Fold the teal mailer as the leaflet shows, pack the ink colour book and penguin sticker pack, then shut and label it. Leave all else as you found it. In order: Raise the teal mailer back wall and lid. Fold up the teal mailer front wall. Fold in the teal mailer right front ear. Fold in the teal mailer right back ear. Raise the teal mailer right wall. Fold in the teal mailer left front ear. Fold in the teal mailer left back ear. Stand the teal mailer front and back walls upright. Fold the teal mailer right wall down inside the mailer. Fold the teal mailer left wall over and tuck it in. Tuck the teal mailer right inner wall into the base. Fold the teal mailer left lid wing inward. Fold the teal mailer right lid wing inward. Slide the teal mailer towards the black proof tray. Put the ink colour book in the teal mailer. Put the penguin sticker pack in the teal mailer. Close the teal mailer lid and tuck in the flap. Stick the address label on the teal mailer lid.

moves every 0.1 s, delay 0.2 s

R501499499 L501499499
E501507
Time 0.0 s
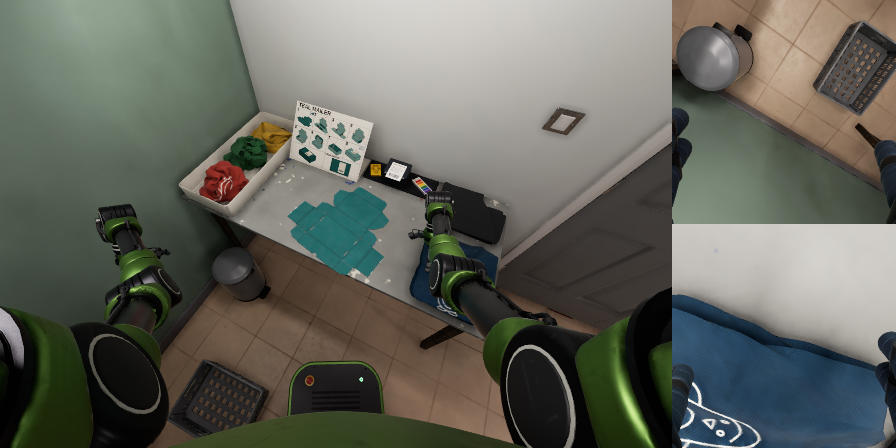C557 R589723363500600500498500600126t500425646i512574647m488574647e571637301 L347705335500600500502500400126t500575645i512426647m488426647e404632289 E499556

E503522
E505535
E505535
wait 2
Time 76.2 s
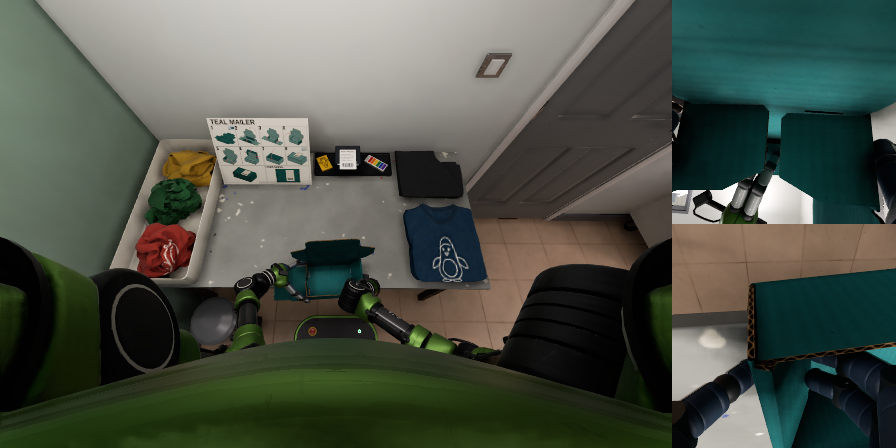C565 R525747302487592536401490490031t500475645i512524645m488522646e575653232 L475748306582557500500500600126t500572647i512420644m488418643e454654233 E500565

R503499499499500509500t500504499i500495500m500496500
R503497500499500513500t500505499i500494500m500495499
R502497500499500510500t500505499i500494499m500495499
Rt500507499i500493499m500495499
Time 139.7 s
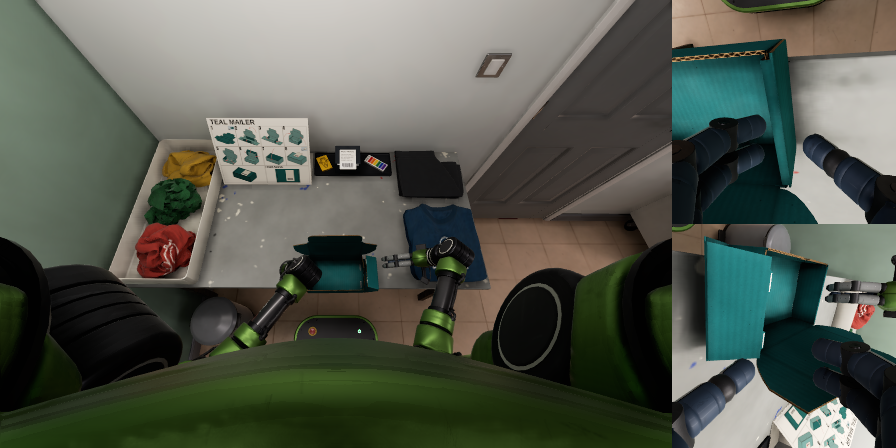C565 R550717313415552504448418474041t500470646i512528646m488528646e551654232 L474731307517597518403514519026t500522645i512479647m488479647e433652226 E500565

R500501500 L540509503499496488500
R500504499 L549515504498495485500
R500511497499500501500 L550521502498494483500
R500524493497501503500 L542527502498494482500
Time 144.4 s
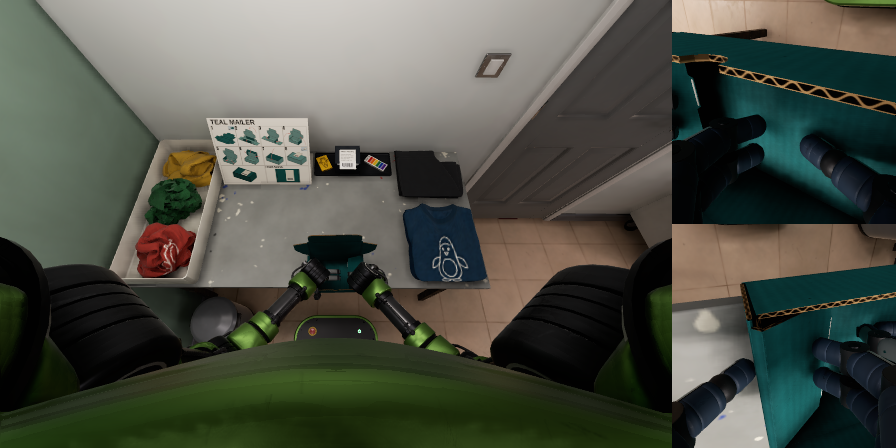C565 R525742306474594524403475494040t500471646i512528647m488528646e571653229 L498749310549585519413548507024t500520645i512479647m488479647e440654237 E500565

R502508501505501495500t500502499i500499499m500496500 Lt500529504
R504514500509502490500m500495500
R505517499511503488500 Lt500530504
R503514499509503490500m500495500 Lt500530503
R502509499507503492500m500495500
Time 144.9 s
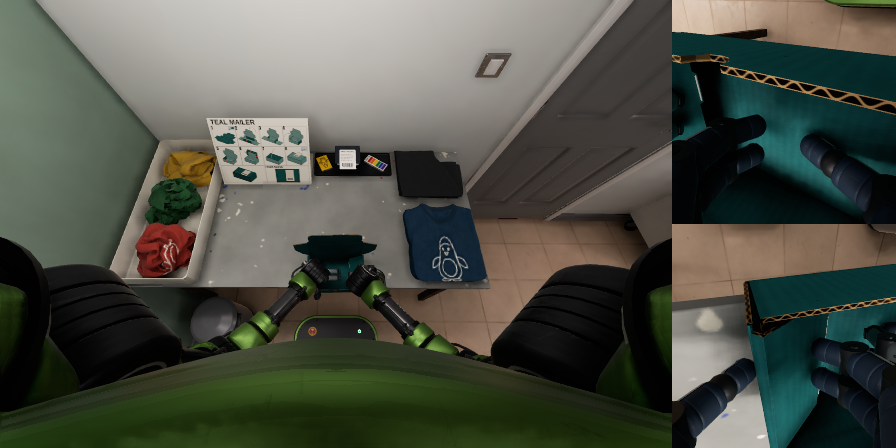C565 R526744306479594528402480494038t500472645i512527646m488525646e572653230 L498749310549585519413548507024t500521645i512479647m488479647e440654237 E500565

R502505500506502494500i500501500m500495500
R503502500505502497500t500505499i500497500m500497499 Lt500530503
R503502500503501501500t500515496i500489498m500491497
R502500500500501507500t500523491i500482495m500484493
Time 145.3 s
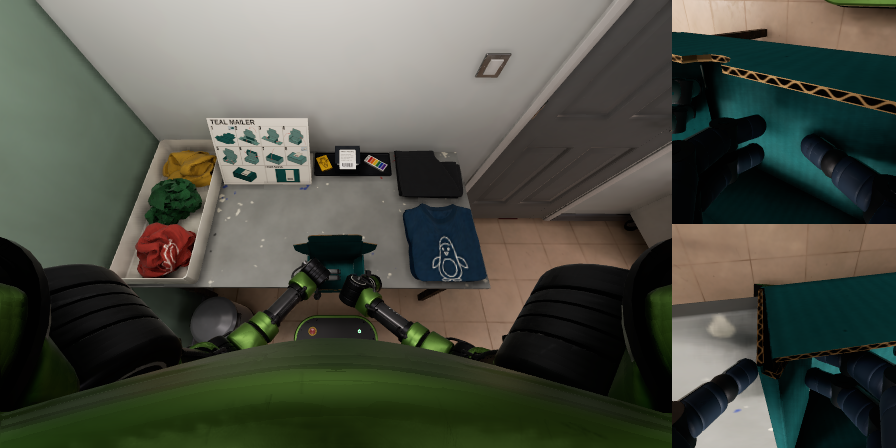C565 R528747306490592538401491495035t500473645i512528646m488521647e572653234 L498749310549585519413548507024t500521645i512479647m488479647e440654237 E500565

R502498501498500511500t500521491i500483494m500482493 Lt500531503
R503497501498500513500t500516493i500484495m500482494
R502496502500499513500t500513495
R502497501501500510500t500513496m500487496 Lt500531503
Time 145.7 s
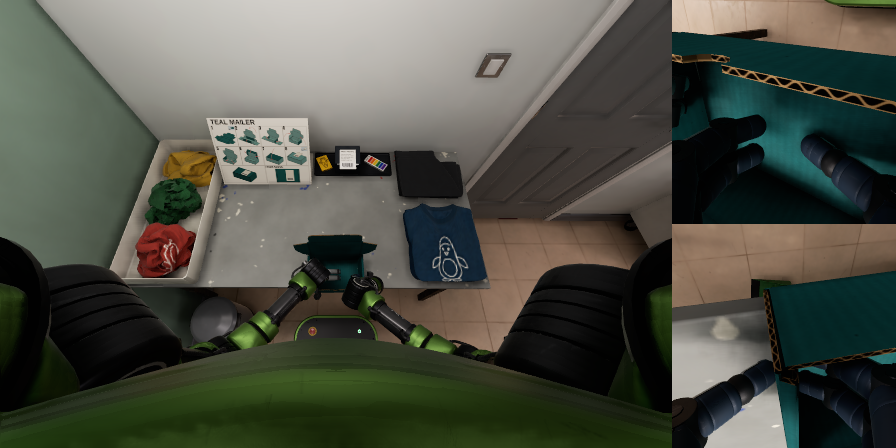C565 R529748306486591539401486497007t500488640i512513643m488512643e573653231 L498749310549585519413549507025t500521645i512479647m488479647e440654237 E500565

R502497501501500507500t500513495i500491497m500485494
R501498501500500503500t500514494i500489496m500483493 Lt500532503
Ri500488496m500482493
R500499501499500499500m500481492
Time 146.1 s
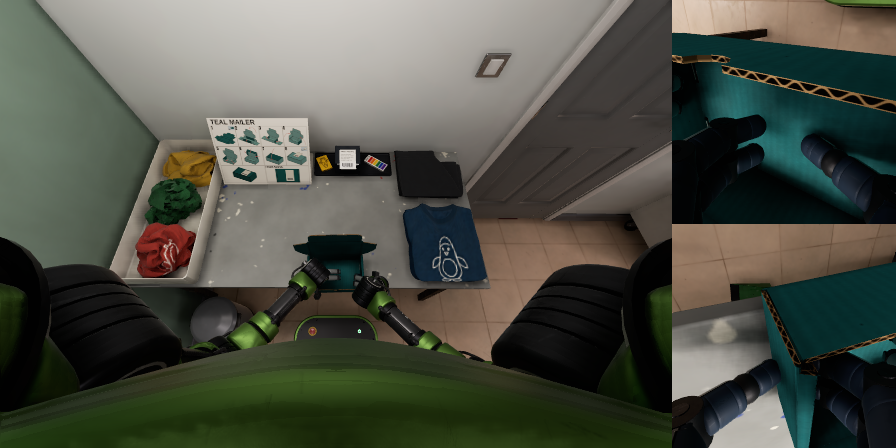C565 R529747306474588539404473496004t500491641i512511643m488512645e575651226 L498749310549585519413549507025t500521645i512479647m488479647e440654237 E500565

Rt500514493i500487495
R500499501t500515493
hold
Lt500533502
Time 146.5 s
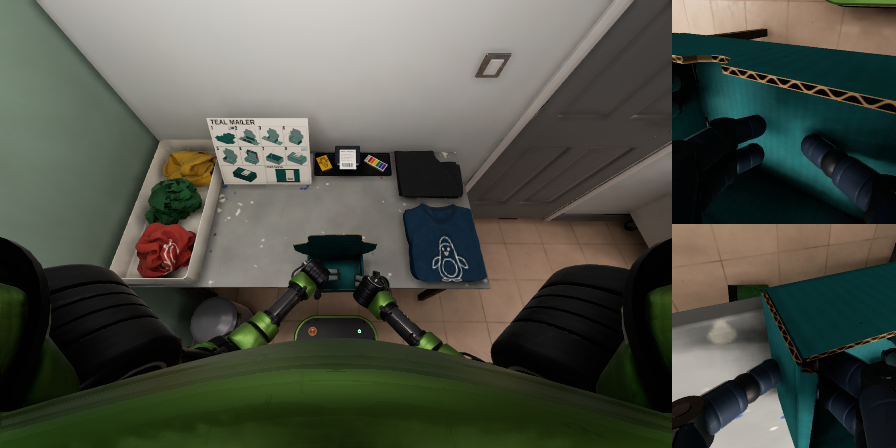C565 R529747306473588539404473496004t500491641i512511644m488512646e575651226 L499749310549585519413549507025t500521645i512479647m488479647e440654237 E500565

L497507499t500537501i500496500m500496500
R500499501500500498500 L501495499500500500500t500538501
R500499501500500497500 L505484501500500499500
R500499501500500496500i500486493m500481491 L511482503499501498500t500531500
R500499500500501497500 L519485506499502497500t500519499
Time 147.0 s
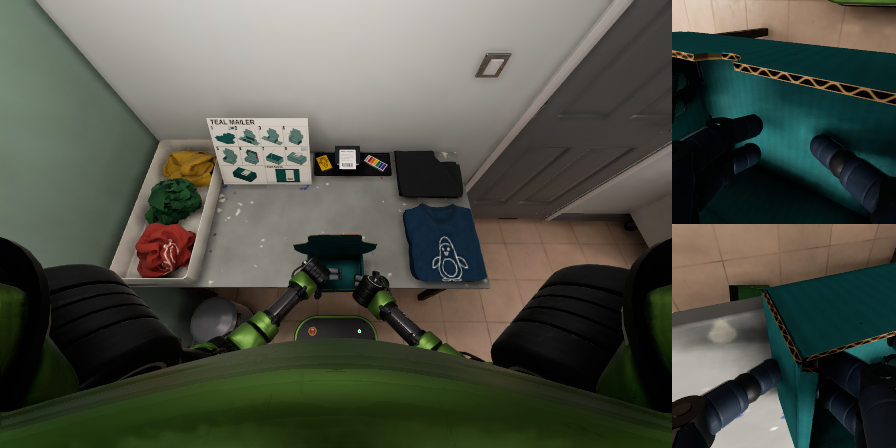C565 R529747306474589538404474496004t500491642i512511644m488512646e575651226 L499747310549585519413549507039t500533647i512476647m488476647e440654237 E500565

R500500499500501497500 L533485511499502495500t500504499
L546481515499503494500t500480500
R500500499500500498500 L554477517499503493500t500473500
R500500499500500498500 L554475517499504493500t500475499
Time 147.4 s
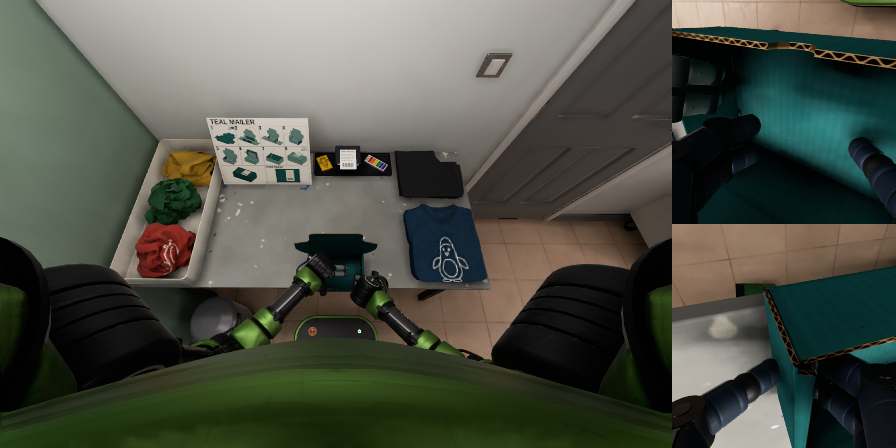C565 R530747305478590539403478496004t500491642i512511644m488511646e575652226 L507741312553583517415552508063t500555646i512475647m488475647e441655238 E500565

R500500500500500498500 L544480514499503493500
R499500499500500498500 L531486511t500493499
R499500499 L516497506
R499500499 L507507502
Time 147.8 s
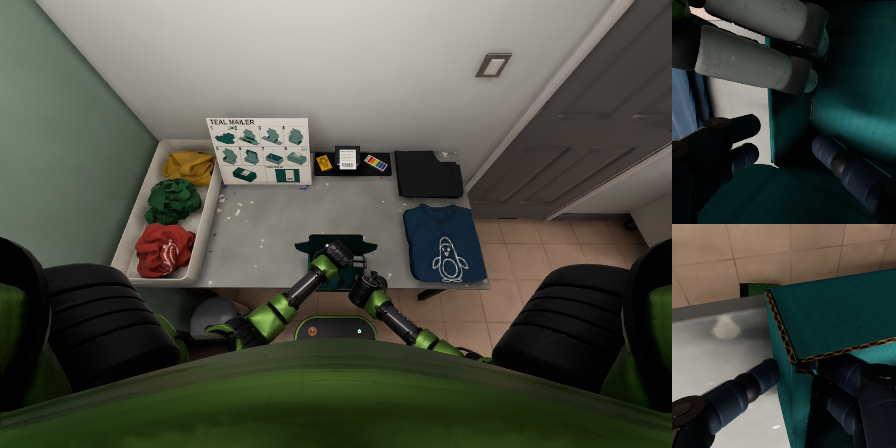C565 R530747305480590539402480496004t500490642i512511644m488511646e574652227 L524734317559579514420559510036t500528646i512475647m488475647e447655246 E500565

L502521499
R499500499500500501500 L501528499
Rt500515493i500486493m500483492 L501525499
L501515500
